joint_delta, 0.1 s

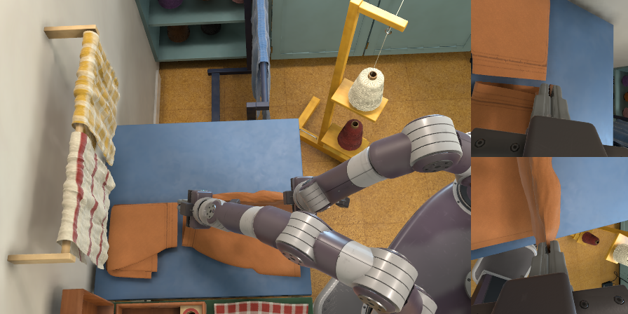R joints -47 38 -1 108 -34 33 31, 406 83 973, 30 -11 -95, 65 -70 29, 5. L joints 9 28 61 51 108 2 -73, 638 268 909, 65 6 -75, 53 -75 40, 5. Torso joints 730. Base. Camera 191 477 2246, 29 -28 -91, -76 -65 -5

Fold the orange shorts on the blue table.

R521497496500521494462499 L498501497501534499468499 B500500500
